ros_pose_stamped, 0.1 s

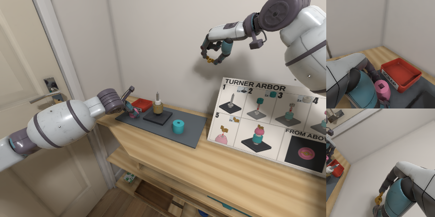R 884 -98 346, 60 9 -79, 38 84 39, 20, tips 22 30 153, 23 85 154, 9 56 78. L 869 290 33, 46 -38 -81, -63 -77 1, 35, tips 22 -19 153, 22 -94 155, 9 -56 79. Base. Head 9 30. Camera 267 14 433, 85 14 -50, 16 -99 0
right_pose: {position: {x: 0.8844, y: -0.0984, z: 0.3460}, orientation: {x: 0.253, y: 0.912, z: 0.132, w: 0.295}}
right_gripper: {position: 0.0201}
right_thumb: {thumb_x: 0.0218, thumb_y: 0.0299, thumb_z: 0.1532}
right_index: {index_x: 0.0229, index_y: 0.0849, index_z: 0.1544}
right_middle: {middle_x: 0.0087, middle_y: 0.0560, middle_z: 0.0784}
left_pose: {position: {x: 0.8690, y: 0.2900, z: 0.0333}, orientation: {x: 0.895, y: -0.319, z: 0.292, w: 0.107}}
left_gripper: {position: 0.0351}
left_thumb: {thumb_x: 0.0220, thumb_y: -0.0191, thumb_z: 0.1532}
left_index: {index_x: 0.0223, index_y: -0.0936, index_z: 0.1548}
left_middle: {middle_x: 0.0085, middle_y: -0.0556, middle_z: 0.0789}
base: {forward: 0.0000, left: 0.0000, turn_left: 0.000}
head: {pan: 0.159, tilt: 0.529}

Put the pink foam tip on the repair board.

right_pose: {position: {x: 0.8846, y: -0.0982, z: 0.3460}, orientation: {x: 0.253, y: 0.912, z: 0.132, w: 0.295}}
right_gripper: {position: 0.0051}
right_thumb: {thumb_x: 0.0225, thumb_y: 0.0430, thumb_z: 0.1498}
right_index: {index_x: 0.0248, index_y: 0.0715, index_z: 0.1514}
right_middle: {middle_x: 0.0087, middle_y: 0.0560, middle_z: 0.0783}
left_pose: {position: {x: 0.8691, y: 0.2899, z: 0.0331}, orientation: {x: 0.895, y: -0.319, z: 0.292, w: 0.107}}
left_gripper: {position: 0.0405}
left_thumb: {thumb_x: 0.0220, thumb_y: -0.0141, thumb_z: 0.1532}
left_index: {index_x: 0.0223, index_y: -0.0986, index_z: 0.1548}
left_middle: {middle_x: 0.0086, middle_y: -0.0556, middle_z: 0.0799}
base: {forward: -0.0001, left: 0.0000, turn_left: 0.000}
